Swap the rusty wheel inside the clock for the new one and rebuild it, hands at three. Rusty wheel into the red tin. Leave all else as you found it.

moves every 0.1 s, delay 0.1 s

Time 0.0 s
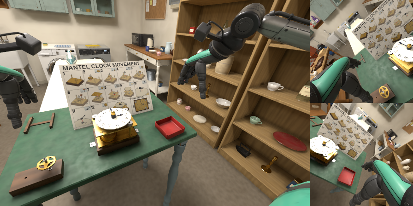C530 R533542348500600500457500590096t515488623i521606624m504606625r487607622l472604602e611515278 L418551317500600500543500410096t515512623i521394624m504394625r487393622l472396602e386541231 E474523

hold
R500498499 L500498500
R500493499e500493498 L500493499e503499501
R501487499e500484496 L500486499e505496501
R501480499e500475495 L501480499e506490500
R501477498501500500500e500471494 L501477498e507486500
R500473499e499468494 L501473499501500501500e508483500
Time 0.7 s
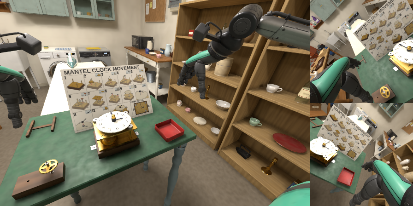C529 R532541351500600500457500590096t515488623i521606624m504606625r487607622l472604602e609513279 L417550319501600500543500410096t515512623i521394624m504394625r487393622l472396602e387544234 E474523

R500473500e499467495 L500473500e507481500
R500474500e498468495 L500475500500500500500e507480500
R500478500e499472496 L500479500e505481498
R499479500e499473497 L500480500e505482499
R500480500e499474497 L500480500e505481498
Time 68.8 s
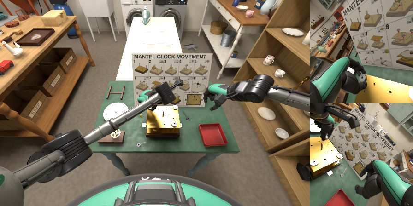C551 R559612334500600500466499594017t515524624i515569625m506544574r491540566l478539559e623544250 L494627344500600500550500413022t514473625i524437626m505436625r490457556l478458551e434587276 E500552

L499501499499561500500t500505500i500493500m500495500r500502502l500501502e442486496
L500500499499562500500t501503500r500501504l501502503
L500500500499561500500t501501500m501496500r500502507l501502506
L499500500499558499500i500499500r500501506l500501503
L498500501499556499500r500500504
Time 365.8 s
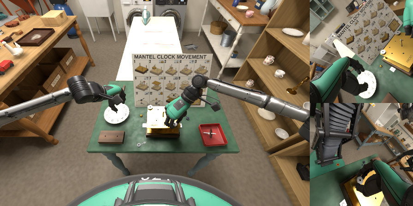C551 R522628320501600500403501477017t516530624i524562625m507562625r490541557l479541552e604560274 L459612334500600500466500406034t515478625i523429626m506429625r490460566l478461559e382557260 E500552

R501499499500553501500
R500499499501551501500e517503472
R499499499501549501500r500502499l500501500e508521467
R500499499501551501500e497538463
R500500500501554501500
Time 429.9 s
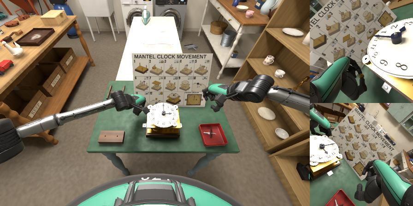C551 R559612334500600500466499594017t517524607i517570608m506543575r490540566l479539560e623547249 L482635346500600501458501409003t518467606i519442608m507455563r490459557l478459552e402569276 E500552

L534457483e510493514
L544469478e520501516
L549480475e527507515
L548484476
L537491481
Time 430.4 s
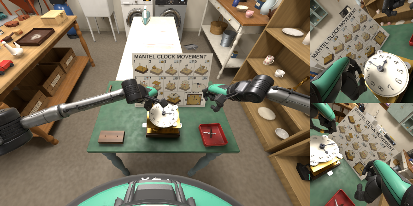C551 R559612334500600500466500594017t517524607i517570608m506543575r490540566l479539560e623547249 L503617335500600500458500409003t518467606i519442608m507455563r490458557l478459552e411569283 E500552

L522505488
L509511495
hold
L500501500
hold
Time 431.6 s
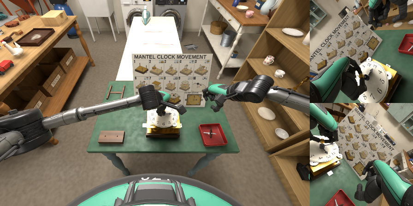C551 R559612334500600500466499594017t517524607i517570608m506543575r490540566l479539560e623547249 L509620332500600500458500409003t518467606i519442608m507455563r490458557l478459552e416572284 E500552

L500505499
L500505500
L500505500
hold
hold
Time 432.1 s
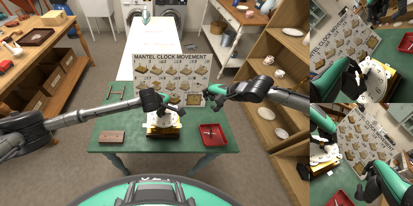C551 R559612334500600500466499594017t517524607i517570608m506543575r490540566l479539560e623547249 L509622332500600500458500409003t518467606i519442608m507455563r490458557l478459552e417573283 E500552

hold
L500501500t500496498i501505497
Li501504498
L500501499t500499499i500501499
Lt500501500i500499500
Lt500502500
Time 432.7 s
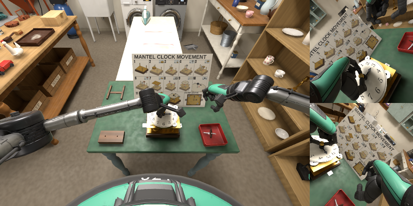C551 R559612334500600500466499594017t517524607i517570608m506543575r490540566l479539560e623547249 L509623332500600500458500409004t518467606i519441608m507455563r490458557l478459552e417573283 E500552

Lt500503500i500498500
Lt500503501i499498500
Lt500506501i499493500m500500502r500501501l500501501
Lt500505500i499493500m500501505r500500503l501502503
Lm500500506r500501504l501502503
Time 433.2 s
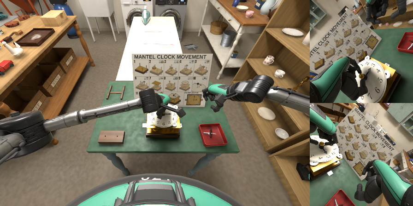C551 R559612334500600500466499594017t517524607i517570608m506543575r490540566l479539560e623547249 L509623332500600500458500409013t518473607i518435608m507456565r490459558l478460553e417573283 E500552

Lt500500499m500500506l501501505
L500499501m500500506r500501506
L501492503l500500503
L503486505m500501503l500500502
L505488510r500500502l500500502
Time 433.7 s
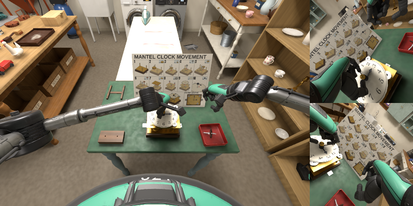C551 R559612334500600500466499594017t517524607i517570608m506543575r490540566l479539560e623547249 L510619333500600500458500409014t518474606i517432608m507456574r490460565l479461559e417572284 E500552

L507496514
L505503512
L502507505
L500509501
L499510499
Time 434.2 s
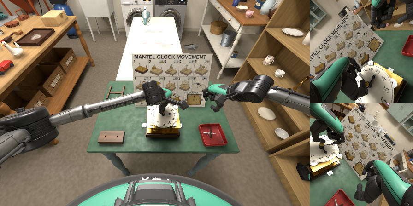C551 R559612334500600500466499594017t517524607i517570608m506543575r490540566l479539560e623547249 L512620337500600500458500409013t517472605i517432608m507457574r490460566l479461560e420572285 E500552

Lt500502502
hold
Lt500503504
Lt500504504
hold
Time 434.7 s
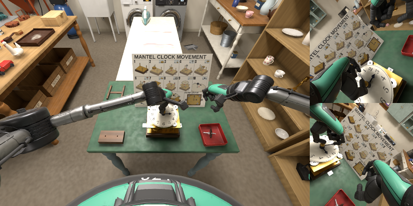C551 R559612335500600500466499594017t517524607i517570608m506543575r490540566l479539560e623547249 L512621337500600500458500409013t517472604i517432608m507457574r490460566l479461560e420572286 E500552

Lt500504505
Lt500504505
L498505499t500505505
L498499499t500505505e497497502
L497496496
L495496490t500504503
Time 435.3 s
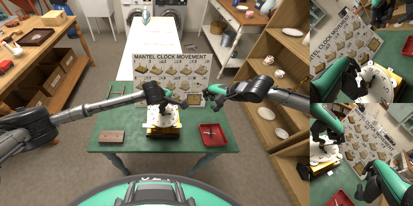C551 R559612334500600500466500594017t517524607i517570608m506543575r490540566l479539560e623547248 L511619336500600500458500409016t517475609i517432608m507457574r490460566l479461560e419571286 E500552

L494499487
L494503487
L496507492t500498498
L498510496t500497497
L500509500t500497497
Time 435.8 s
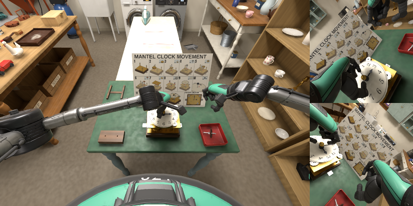C551 R559611335500600500466499594017t517524607i517570608m506543575r490540566l479539560e623547249 L509621332500600500458500409016t517476608i517432608m507457574r490460566l479461560e417572284 E500552

hold
hold
hold
Lt500496500i500505500
hold
L500500500i500505500
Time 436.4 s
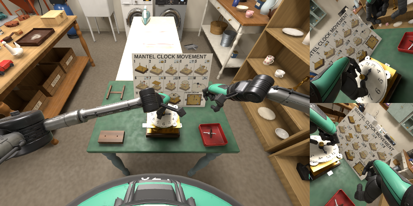C551 R559612334500600500466499594017t517524607i517570608m506543575r490540566l479539560e623547249 L509623332500600500458500409012t517473607i517435608m507457574r490460566l479461560e417573283 E500552

Lt501497500i501505500
Li501505500
Lt500498500i500505500
Lt500497500i501505500
Lt500500499i500501499
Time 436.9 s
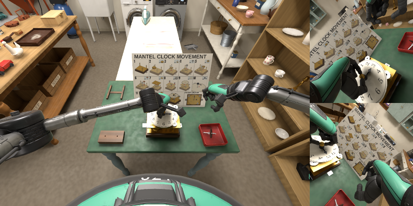C551 R559612334500600500466499594017t517524607i517570608m506543575r490540566l479539560e623547249 L509623332500600500458500409005t518469607i518441608m507457574r490460566l479461560e417573283 E500552

Lt500498498i500503498m500500499r500500498l500500499
Lt500496497i500504497m500500497r500500497l501500497
hold
Lt500496498i501505498m500500497r500500497
Lm500500497r500500497l501500497
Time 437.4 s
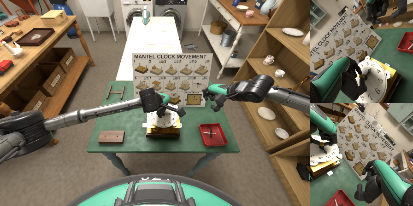C551 R559612334500600500466499594017t517524607i517570608m506543575r490540566l479539560e623547249 L509623332500600500458500409003t518467606i518442608m507457571r490460563l479461557e417573283 E500552

Lm500500497
Lt500497499m500500497r500500497
Li501506497m500500497r500500497l500500498
L500498500
L500497500m500500497r500499497l500500498
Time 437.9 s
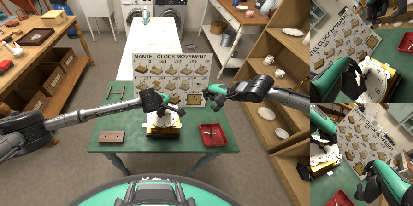C551 R559612334500600500466499594017t517524607i517570608m506543575r490540566l479539560e623547249 L509623332500600500458500409003t518467606i518442608m507457567r490460559l479461554e417573283 E500552

L500497500
hold
Lm500499498r499499499l500499499
hold
hold
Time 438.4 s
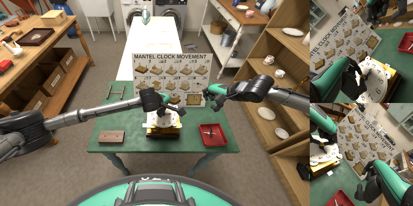C551 R559612334500600500466499594017t517524607i517570608m506543575r490540566l479539560e623547249 L509622332500600500458500409003t518467607i518442608m507456563r490459557l479460552e417573283 E500552

Lt500498499i500503499
Lt500500499i500500501m500501501r501500500l500501500
Lt500501500i500499500
Lt500502500i500498499
Lt500503500i500497499
Lt500503500i500497500
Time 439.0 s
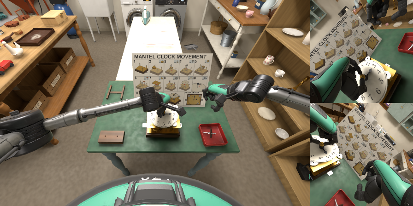C551 R559612334500600500466499594017t517524607i517570608m506543575r490540566l479539560e623547249 L509622332500600500458500409005t518469607i518440608m507457564r491459557l478461552e417572284 E500552

Lt500507501i499492500m500500504r499501504l500500503
Lt500504500m500500506l501501503
Lm500500506l501500506
Lm499500506r500500505
L500494500m499500505
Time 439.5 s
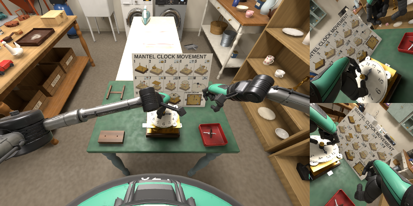C551 R559612334500600500466499594017t517524607i517570608m506543575r490540566l479539560e623547249 L509622332500600500458500409015t518474607i517432608m507457571r490460561l479461557e417573283 E500552

L500485500r500500504l500500502
L500479500l500500502
L500479500r500500502
L500484500
hold
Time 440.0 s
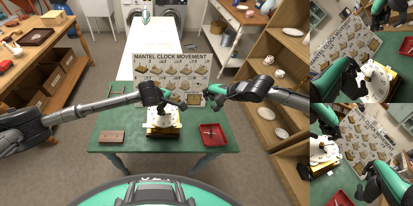C551 R559612334500600500466499594017t517524607i517570608m506543575r490540566l479539560e623547249 L509613332500600500458500409015t518474607i517432608m506457574r490460566l479461560e416570285 E500552

hold
hold
L485499500500499500500
L469499501500498500500e473492490
L451499502500497500500e460487483
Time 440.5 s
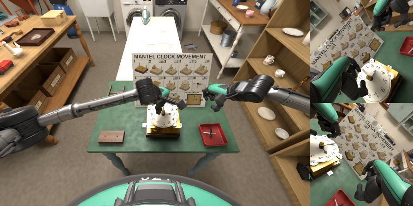C551 R559612334499600500466499594017t517524607i517570608m506543575r490540566l479539560e623547248 L501613332500600500460500408015t518474607i517432608m506457574r490460566l479461560e411569283 E500552

L442498501500496500500
L436498501500496500500
L436499501499496500500
L437499502499496500500
L438499502499495500500
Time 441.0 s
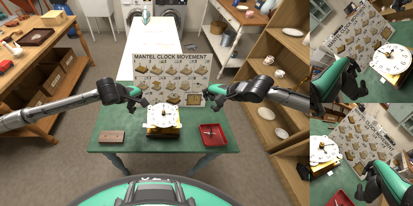C551 R559612334500600500466499594017t517524607i517570608m506543575r490540566l479539560e623547249 L473613333500600500466500406015t518474607i517432608m506457574r490460566l479461560e389560269 E500552

L437499502500495500500
L437499502500496500500
L441498502500496500500
L448499501500496500500
L463499501
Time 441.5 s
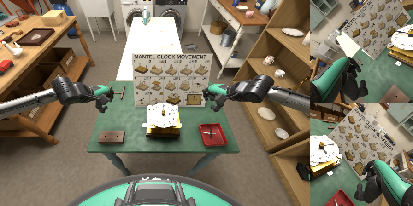C551 R560612334500600500466499594017t517524607i517570608m506543575r490540566l479539560e623547249 L443612334501600500473500404015t518474607i517432608m506457574r490460566l479461560e376547252 E500552

L477499501
L490499501
L497500500499499501500
L500500500
hold
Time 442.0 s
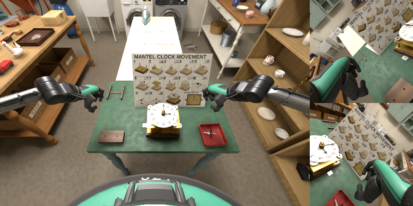C551 R559612334500600500466499594017t517524607i517570608m506543575r490540566l479539560e623547249 L437612334500600500474500403015t518474607i517432608m506457574r490460566l479461560e374544249 E500552

hold
hold
hold
hold
hold
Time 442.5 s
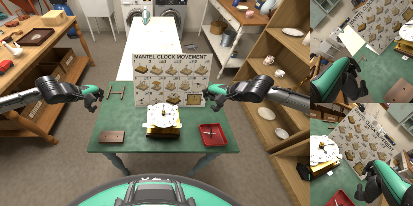C551 R559612334500600500466499594017t517524607i517570608m506543575r490540566l479539560e623547249 L437612334500600500474500403015t518474607i517432608m506457574r490460566l479461560e374544249 E500552

hold
hold
hold
hold
hold
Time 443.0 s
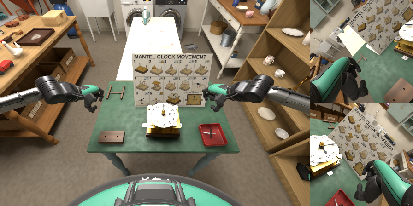C551 R559612334500600500466499594017t517524607i517570608m506543575r490540566l479539560e623547249 L437612334500600500474500403015t518474607i517432608m506457574r490460566l479461560e374544249 E500552

done
